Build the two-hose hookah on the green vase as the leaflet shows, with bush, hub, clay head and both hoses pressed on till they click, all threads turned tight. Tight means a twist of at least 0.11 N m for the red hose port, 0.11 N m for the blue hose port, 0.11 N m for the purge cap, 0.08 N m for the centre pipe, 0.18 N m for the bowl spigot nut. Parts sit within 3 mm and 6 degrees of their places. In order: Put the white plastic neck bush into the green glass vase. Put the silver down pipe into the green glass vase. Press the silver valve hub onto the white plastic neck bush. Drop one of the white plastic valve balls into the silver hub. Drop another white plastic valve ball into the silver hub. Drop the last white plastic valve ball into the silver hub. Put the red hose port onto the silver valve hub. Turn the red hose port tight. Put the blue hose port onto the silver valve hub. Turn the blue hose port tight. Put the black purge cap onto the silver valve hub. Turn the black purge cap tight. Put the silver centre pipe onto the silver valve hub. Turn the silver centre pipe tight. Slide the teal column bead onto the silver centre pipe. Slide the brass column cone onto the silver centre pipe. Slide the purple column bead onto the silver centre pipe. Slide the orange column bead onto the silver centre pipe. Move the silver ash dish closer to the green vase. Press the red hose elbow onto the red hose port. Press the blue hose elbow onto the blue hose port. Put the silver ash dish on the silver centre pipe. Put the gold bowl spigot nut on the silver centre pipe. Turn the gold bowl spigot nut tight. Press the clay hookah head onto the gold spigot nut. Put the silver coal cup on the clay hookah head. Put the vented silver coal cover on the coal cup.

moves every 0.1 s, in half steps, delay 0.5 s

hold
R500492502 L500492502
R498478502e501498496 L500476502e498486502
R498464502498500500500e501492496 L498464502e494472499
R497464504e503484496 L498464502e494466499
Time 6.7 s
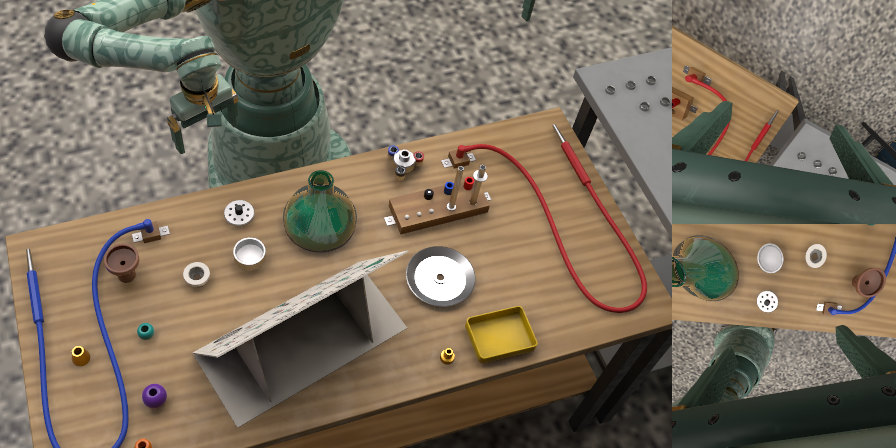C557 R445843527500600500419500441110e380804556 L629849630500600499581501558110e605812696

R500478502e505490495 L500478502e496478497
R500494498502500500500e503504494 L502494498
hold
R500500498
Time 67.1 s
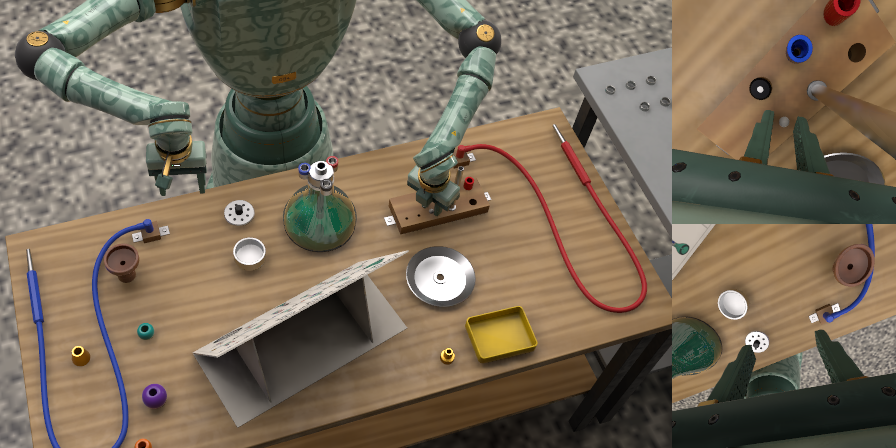C557 R432867511501600500400501490068e368807546 L565918535509599511577500436024e586841593

hold
L498498500500500500497
L500498502
L500498502500500500497
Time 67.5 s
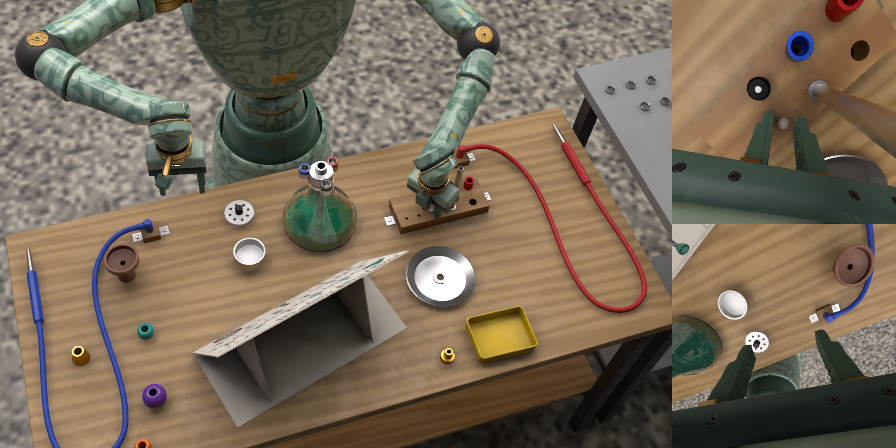C557 R432867511501600500400501490068e368807546 L565919535509599510577500436021e586841594

hold
L500500500500500500497
hold
L500498500
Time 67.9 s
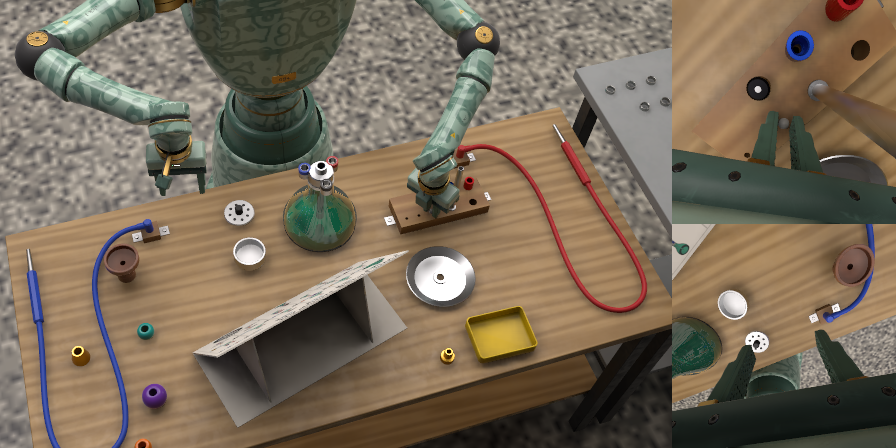C557 R432867511501600500400501490068e368807546 L565919535509599510577500436015e586841594

L498486500
L496470500500502500500
L484444502500506500500
L470422500500512500500
L452408500500514500500
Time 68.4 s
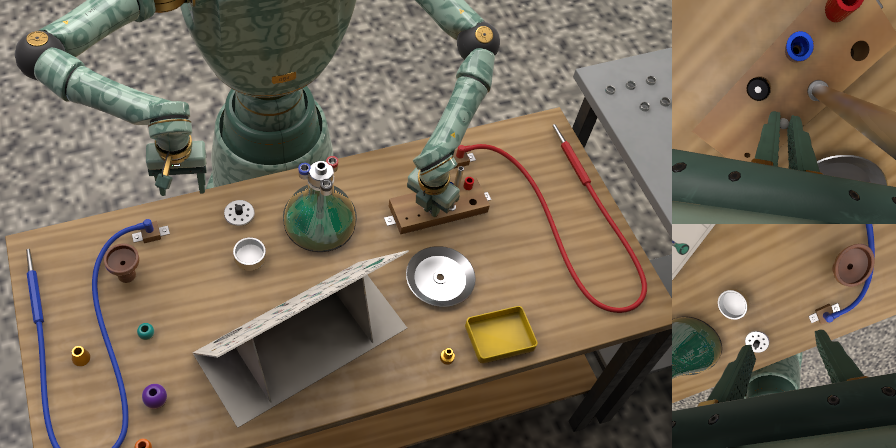C557 R432867511501600500400501490068e368807546 L566919535509599510577500436011e586841593

L436400500500514500500
L427398499502516500500
L423400497502516500500
L419402498502516500500
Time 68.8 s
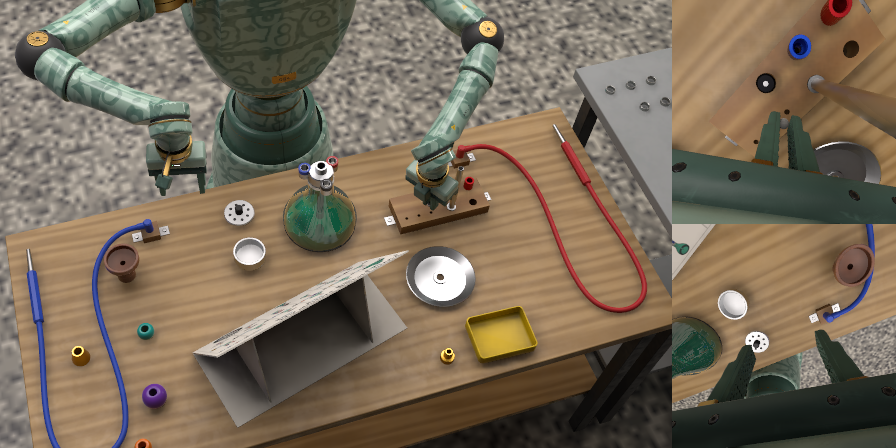C557 R432867511501600500400501490068e368807546 L562907535509599510574500433011e588835593

L415406498502516500500
L409412499502518500500
L405420499500518500500
L397434498500516500500
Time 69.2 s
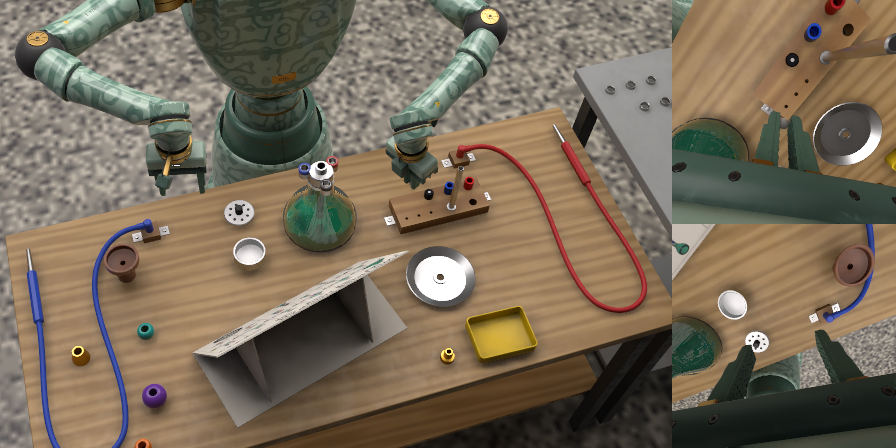C557 R432867511501600500400501490068e368807546 L547885534510599508566499425011e585823587

L389452497500516500500
L383478498500518502500
L383502498500518502500
L407532497500516500500e424532471
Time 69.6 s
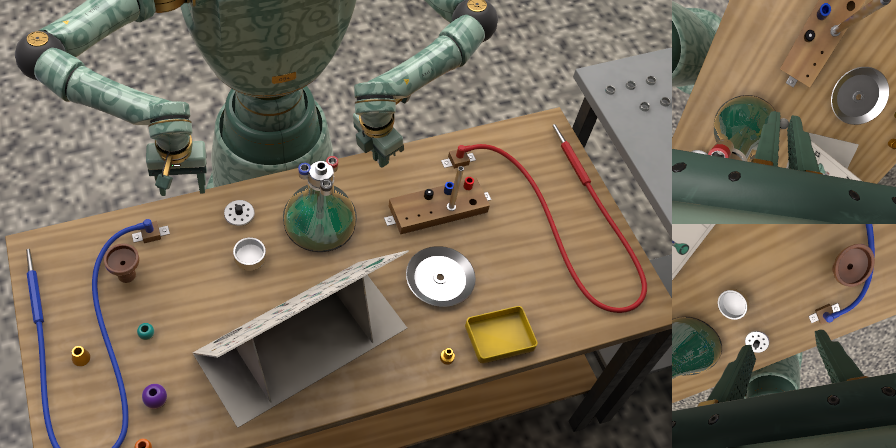C557 R432867511501600500400501490068e368807546 L527866534512599507555499416011e575810578

L433554498500516500500
L466550500500512502500
L488534501498506502500
L498518502
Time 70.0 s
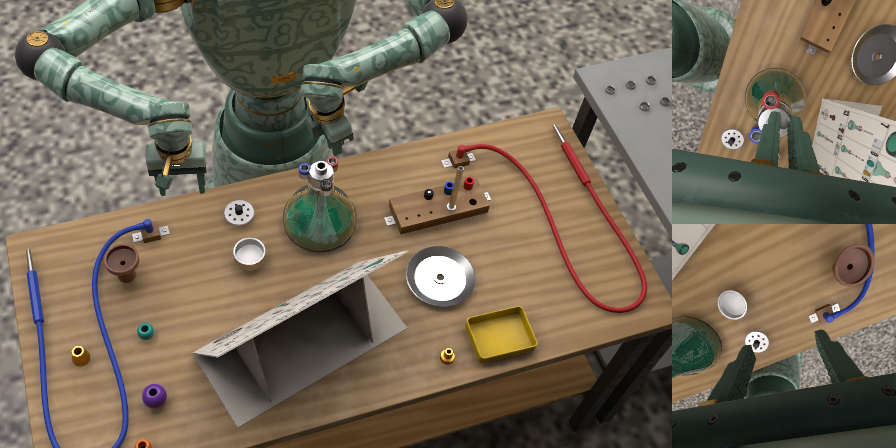C557 R432867511501600500400501490068e368807546 L501860533513599506543500410011e556804570

hold
hold
L500500500
hold
